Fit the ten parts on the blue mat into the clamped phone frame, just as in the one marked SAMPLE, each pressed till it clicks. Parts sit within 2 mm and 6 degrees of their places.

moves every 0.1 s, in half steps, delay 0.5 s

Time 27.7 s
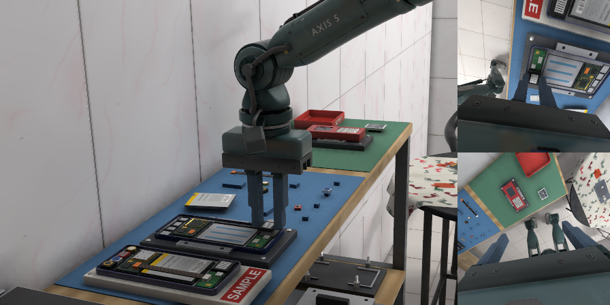C517 R576528588501600499567500574110e642485621 L509588464500600500410500543021e567499433

L500504500
L500506502
L500506500
L500504500
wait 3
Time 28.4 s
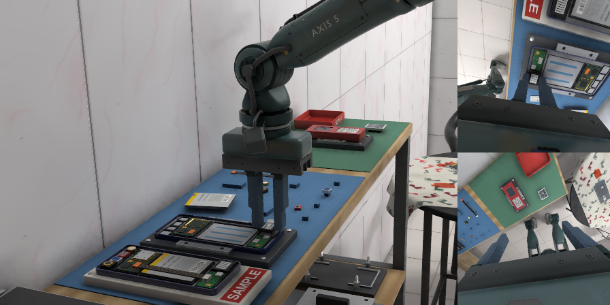C517 R576528588501600499567500574110e642485621 L509589464500600500410500543021e567499433

L500502500500498500507
hold
L500500500500500500500
hold
L500496500
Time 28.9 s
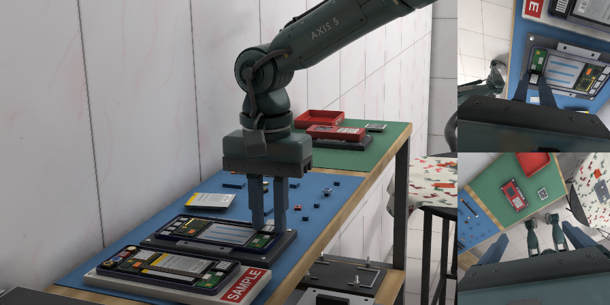C517 R576528588501600499567500574110e642485621 L509590464500600500410500543021e567499433

L500492500
L500492500500500500472
hold
hold
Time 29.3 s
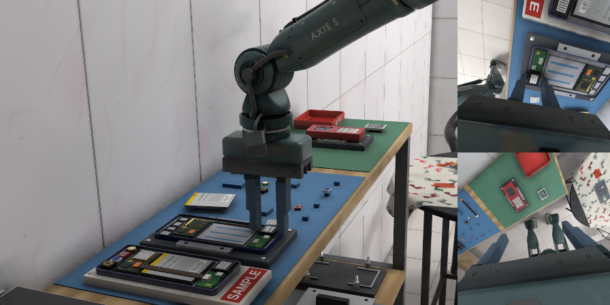C517 R576528588501600499567500574110e642485621 L509590464500600500409500542028e567499433

hold
hold
hold
L500502500
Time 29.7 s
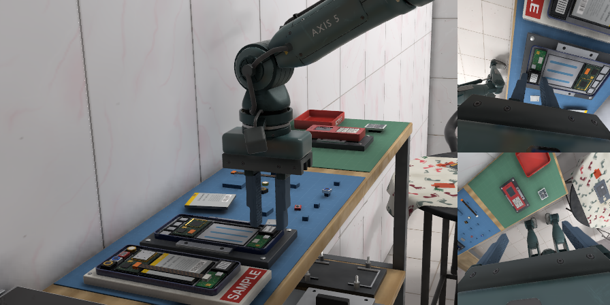C517 R576528588501600499567500574110e642485621 L509589464500600500409500542018e567499433

L500506500
L500514500
L500524500
L500528500
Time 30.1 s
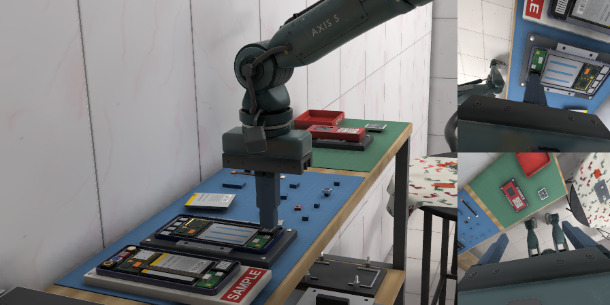C517 R576528588501600499567500574110e642485621 L509589464500600500409500542000e567499433

L500532500
L500534500
hold
hold
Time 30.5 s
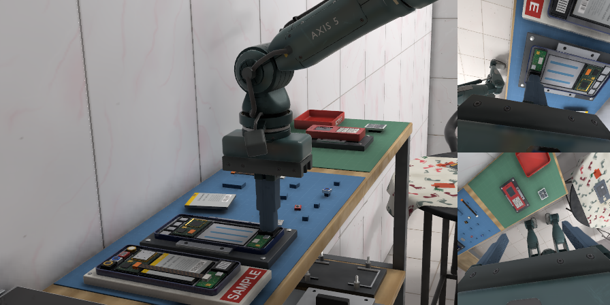C517 R576528588500600499567500574110e642485621 L509590464500600500409500542000e567500433

hold
L500524500
L500514500
L500498500
L498482502
L492480513
L485488528500496500540
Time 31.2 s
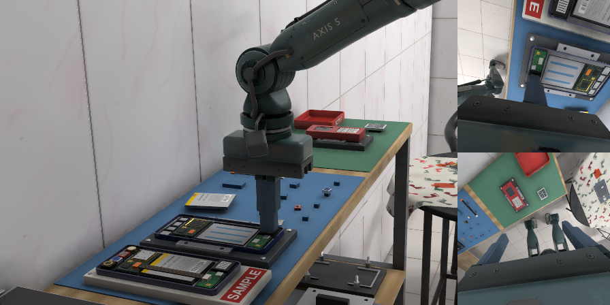C517 R576528588500600499567500574110e642486621 L509590464499600500409500542000e566500433

L473498552500492500540e467526513
L462502571500490500540e455544517
L470502560500492500540e462548512
L481502539502494500540e477542504
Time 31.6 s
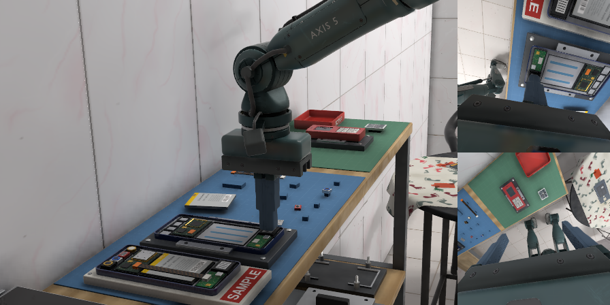C517 R575529588501600499567500574110e641486621 L508588465500600500409500542000e567500433

L485500530502496502540e484544501
L485500528500496502540e484552501
L485500528500496500535e483554503
L486500524500496500500e482532511
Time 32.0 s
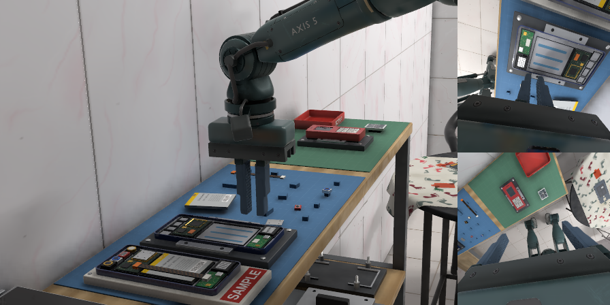C517 R576528588501600499567500574110e642485621 L502587477501600500407501537022e559508436

L484502524500496500500e480500521
L480502535500494500500e473460540
L476504547500494500500e468438558
L475504551500494500500e467442567
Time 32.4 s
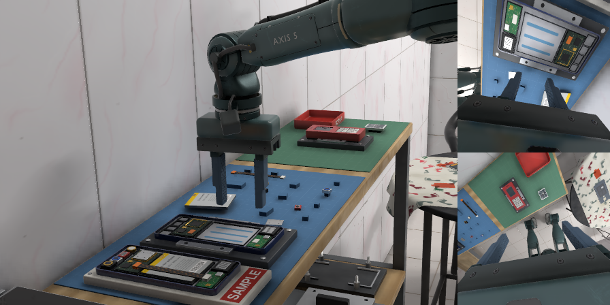C517 R576528588501600499567500574110e642485621 L499587483500600500406500534058e555519436

L473506550502494500500e469462566
L473508550502494502500
L476510545500494502500
L486508526500496500500
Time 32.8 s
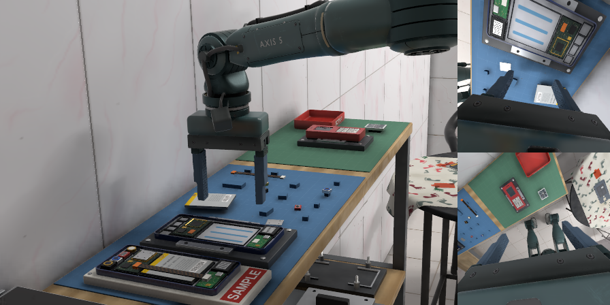C517 R576528588501600499567500574110e642485621 L495587490501600500405501530079e549512445

L494504509
hold
hold
hold
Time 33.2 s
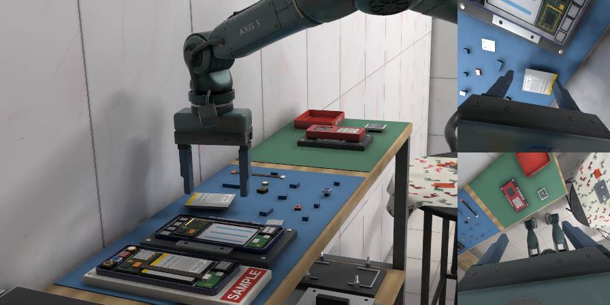C517 R576529588501600499567500574110e642485621 L490588500500600500404500526079e544507456

hold
hold
L500502500
L500506500
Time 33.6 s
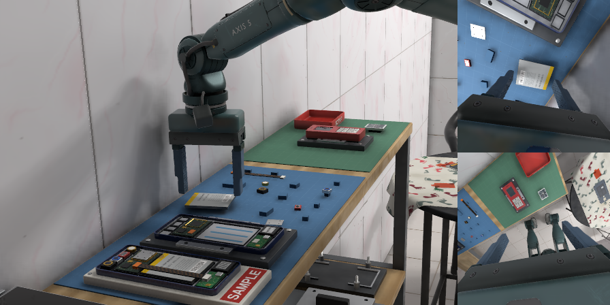C517 R576528588501600499567500574110e642485621 L488589504500600500403500525079e542506460

L500512500
L500514500
L500512500
L500508500
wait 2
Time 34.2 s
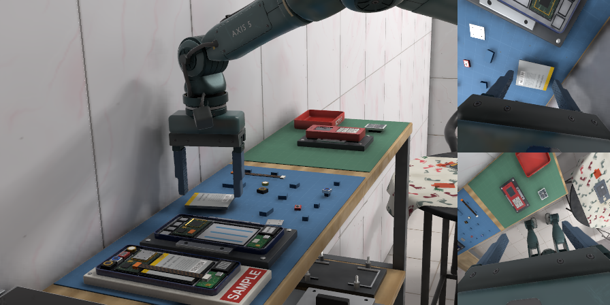C517 R576528588501600499567500574110e642485621 L488591504500600500403500525079e542507460

L500500500500500500487
hold
hold
hold
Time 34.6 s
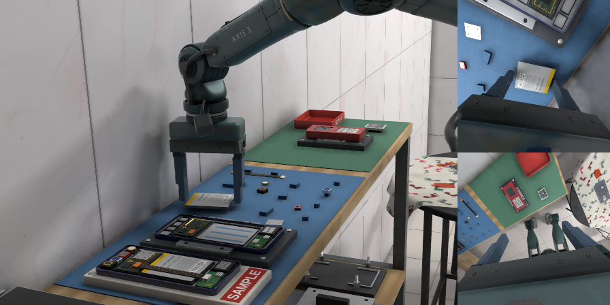C517 R576528588501600499567500574110e642485621 L488592504500600500403500525079e541507461

hold
hold
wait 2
L500496500
L500488498
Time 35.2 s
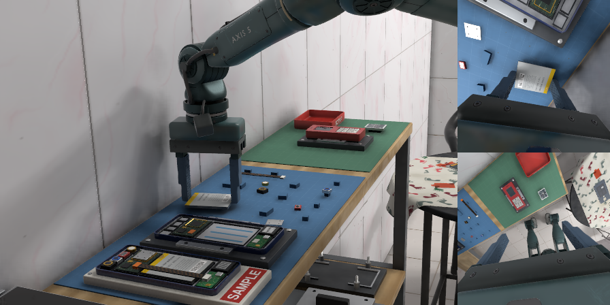C517 R576528588501600499567500574110e642485621 L488593504500600500403500525069e541507461

L503478484500502502500
L506472464500506500500
L511476433500510500500
L515484409500512500500
L515496419500512500500
L511502445500508500500e527554448
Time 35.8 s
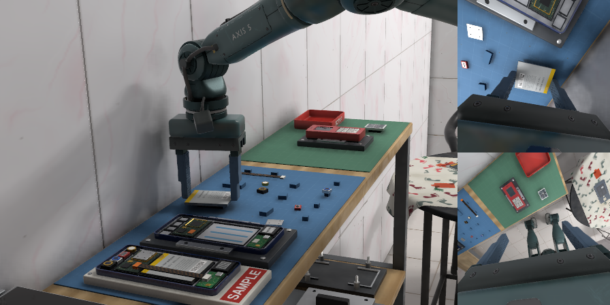C517 R576529588501600499567500574110e642485621 L488590502500600500403500525069e543507459

L507502457498506500500e523550461
L506504461498506500500e518526475
L508504461500508498500e517490485
L509502457500508500500e518462489
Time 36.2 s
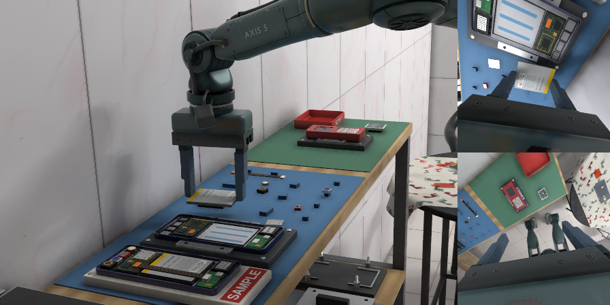C517 R576528588501600499567500574110e642486621 L491586488500600500405499532069e548511446

L509504443498508500500e522452489
L512508437498508500500e522456491
L507508457
L503504482500502500500
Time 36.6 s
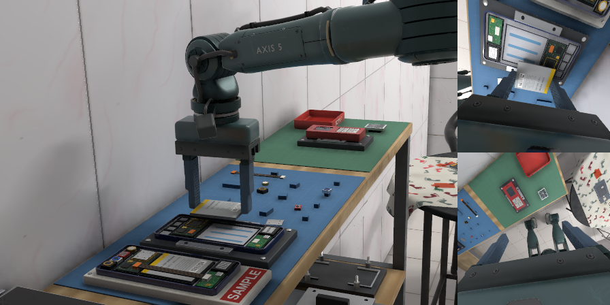C517 R576529588501600499567500574110e642486621 L493587477500600501407500538069e555519436

hold
hold
hold
hold
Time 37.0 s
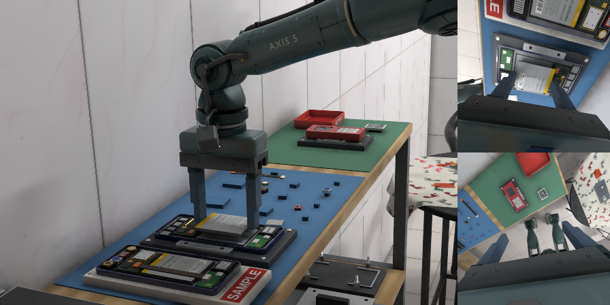C517 R576529588501600499567500574110e642486621 L495589466500600500410500543069e559511435

hold
L500502500
L500504498500498500500
L500504498
L502504500
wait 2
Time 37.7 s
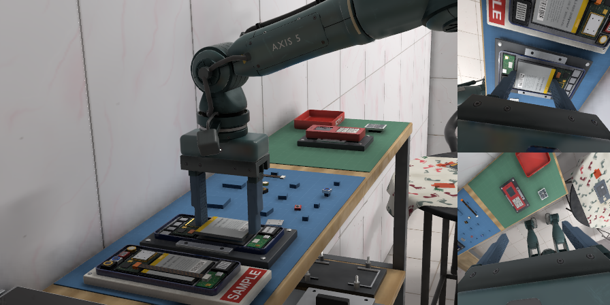C517 R576528588501600499567500574110e642485621 L495589465500600500410500543069e559511434

hold
L500502500500500498507
hold
L500500500500500500500
hold
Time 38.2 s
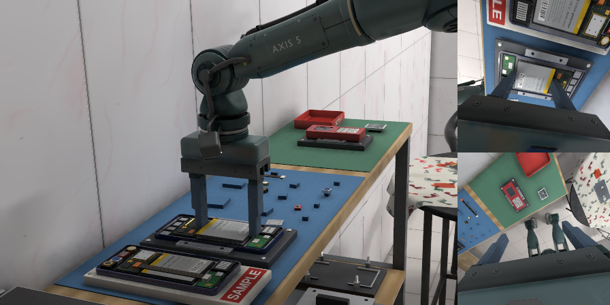C517 R576528588501600499567500574110e642485621 L495590465500600500409500542069e559511434

L500498500
L500494500
L500492500500500500467
hold
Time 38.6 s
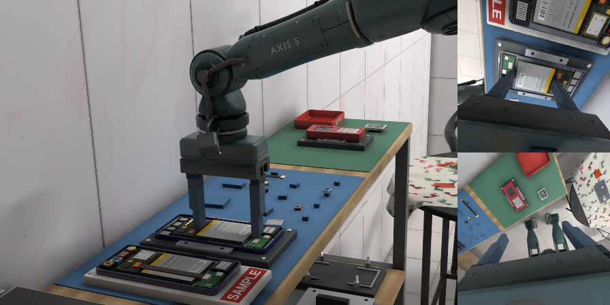C517 R576529588501600499567500574110e642485621 L495590465501600500409501542076e559511435

hold
hold
hold
hold
hold
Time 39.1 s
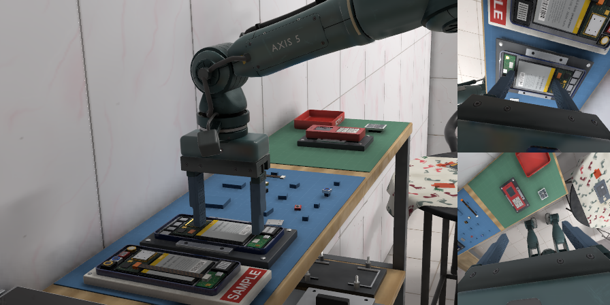C517 R576528588501600499567500574110e642485621 L495589465501600500409500542076e559511434

hold
L500502500
L500506500
L500514500
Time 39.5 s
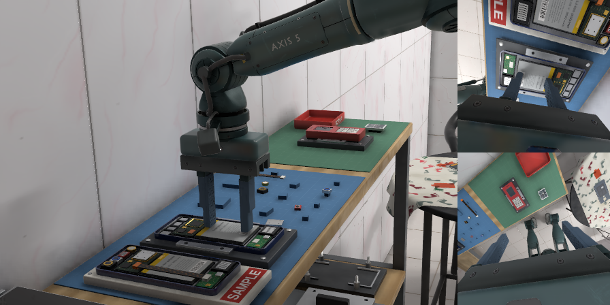C517 R576528588501600499567500574110e642485621 L495589465500600500409500542043e559511434

L500524500
L500530500
L500532498
L500534498
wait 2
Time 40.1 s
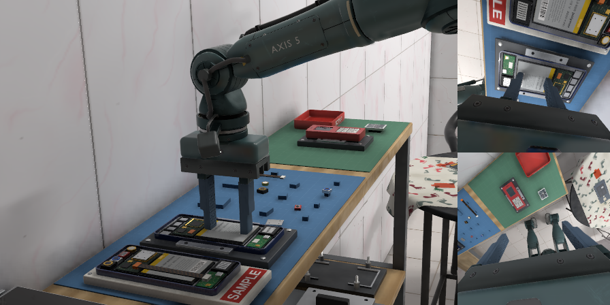C517 R576528588501600499567500574110e642485621 L495590465500600500409500542043e559511434

hold
L500526498
L500516498
L500500498
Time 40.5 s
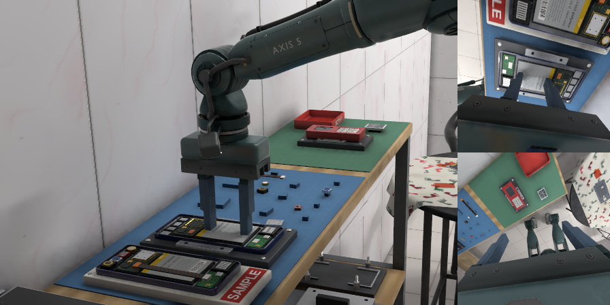C517 R576528588500600499567500574110e642485621 L495590465500600500409500542043e559512434

L502484500
L510480512500496502500
L526488529500494502476
L549498557500488500500
L568502580500482500500
L582506595500478500500e501478508
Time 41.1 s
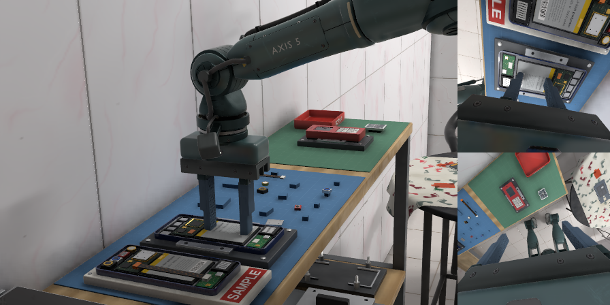C517 R576529588501600499567500574110e642486621 L495590465501600501409500542043e559511434

L586510595500478498500e492488511
L574514581502480498500
L553518559502486500500
L531514535502492500500
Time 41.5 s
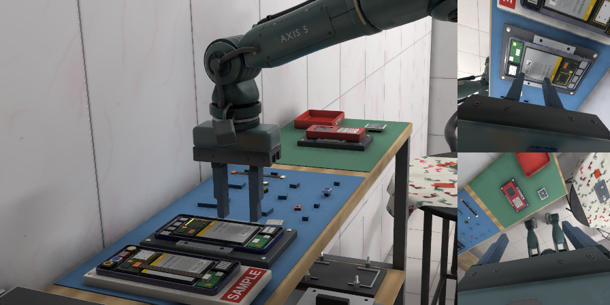C517 R575528588501600499567500574110e642485621 L503587474500600500407500536028e561506434

L512508514
L503504505
L500502502500500498500
hold
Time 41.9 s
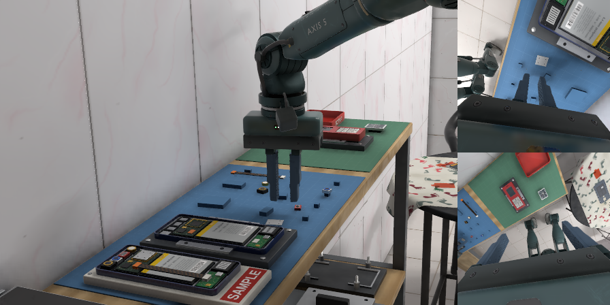C517 R576528588501600499567500574110e642485621 L519590493500600500402500521019e559506437

hold
hold
L500502500
L500506500
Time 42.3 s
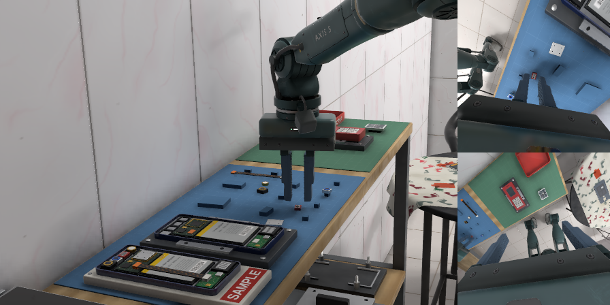C517 R576528588501600499567500574110e642485621 L522591496499600500402499519019e558507437

L500512498
L500514498
L500512500500498500500
L500508500
L500504500
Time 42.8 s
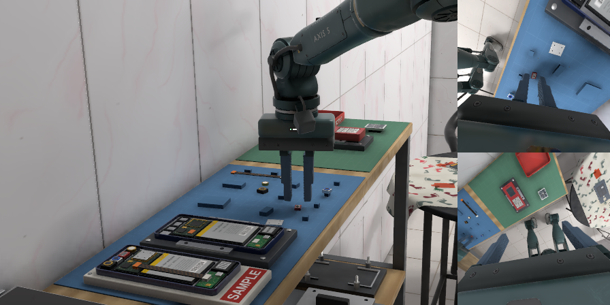C517 R576528588501600499567500574110e642485621 L522591496500600500402500519019e558508437

hold
hold
L500500500500500500489
hold
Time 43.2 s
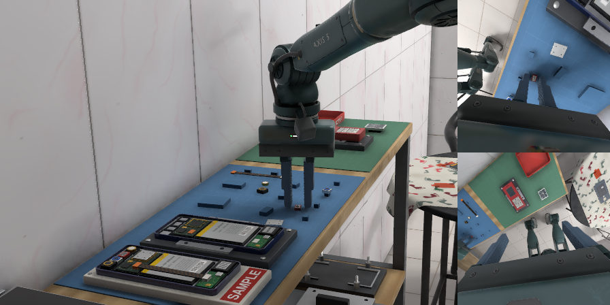C517 R576528588501600499567500574110e642485621 L522594496500600500402500518019e557510437

hold
hold
hold
hold
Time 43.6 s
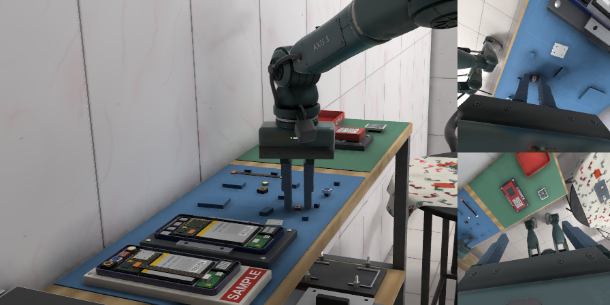C517 R576528588501600499567500574110e642485621 L522594496500600500402500518017e557510437

L500494500
L496486499
L485472493500504500500
L470462487500506500500
L441470474500510502500
L415482464500512500500
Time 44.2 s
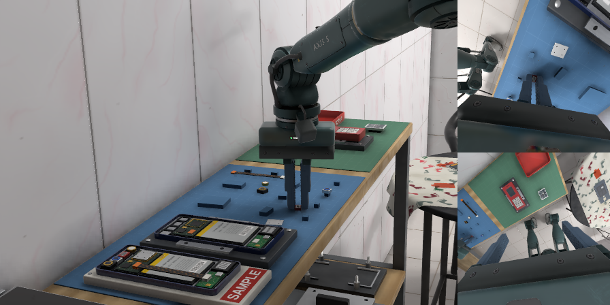C517 R576528588501600499567500574110e642485621 L522594496500600500402500518009e557510437

L409492463500514500500e481542505
L417500464498514500500e478546509
L421502463498512502500e477534515
L427506464500510502500e474486532
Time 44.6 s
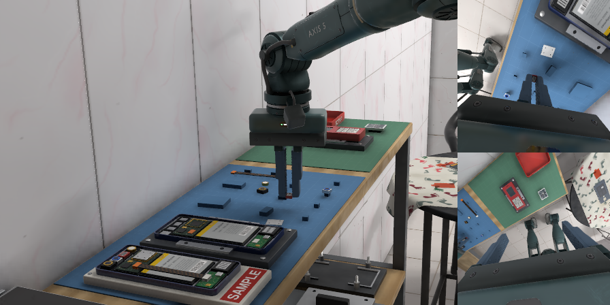C517 R576528588501600499567500574110e642485621 L515587493500600500403500523009e558508436

L428506468500512500500e470458550
L430504470498512502500e466462557
L434508473500510502500e469482552
L447510477500508502500e473500540
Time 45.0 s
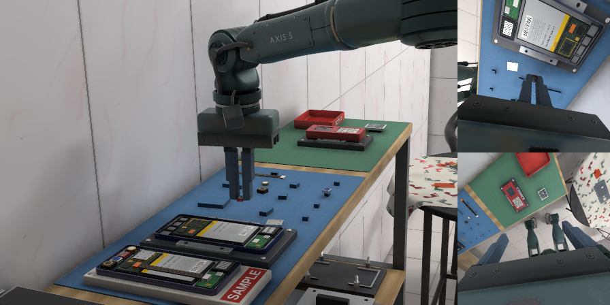C517 R576528588501600499567500574110e642485621 L498586486501600500405500532009e555516437

L470508485500506500500
L489504494
hold
hold
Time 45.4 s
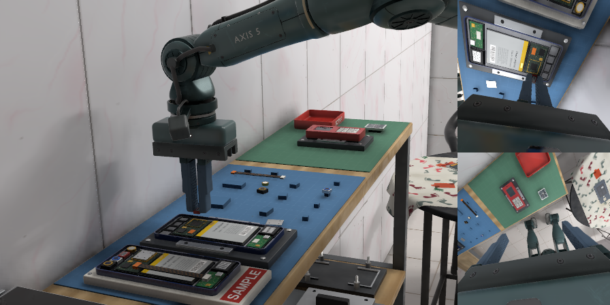C517 R576528588501600499567500574110e642486621 L481588478500600500408500540009e547510450

hold
hold
hold
L502502500
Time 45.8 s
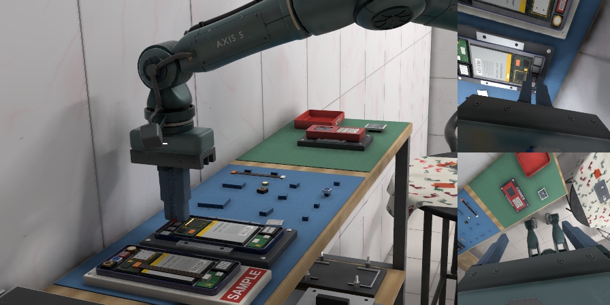C517 R576528588501600499567500574110e642486621 L477589476500600501410500543009e544511453

L502504500498500502500
hold
L500502500
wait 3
L500500500500500500507
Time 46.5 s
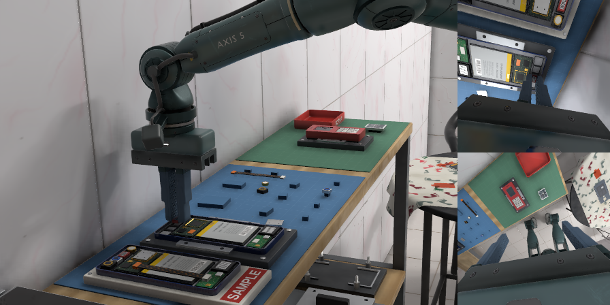C517 R576528588501600499567500574110e642486621 L477589476500600500410500543009e544511452

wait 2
L500500500
hold
L500496500
L500492500500500500484
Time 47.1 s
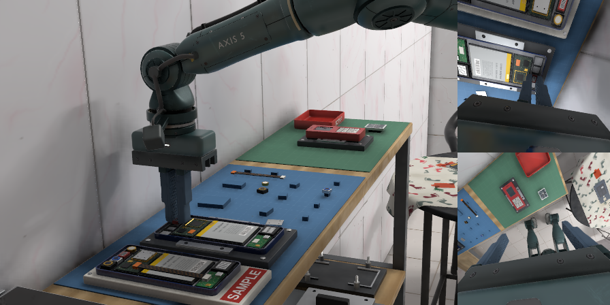C517 R576529588501600499567500574110e642486621 L477589476499600500410500543012e544511453

L500494500
hold
hold
hold
L500502500
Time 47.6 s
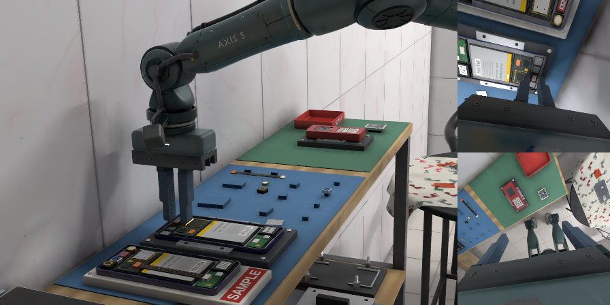C517 R576528588501600499567500574110e642486621 L477589476499600500410500543014e545511452

L500506500
L500512500
L500516500
L500516498
L500518498
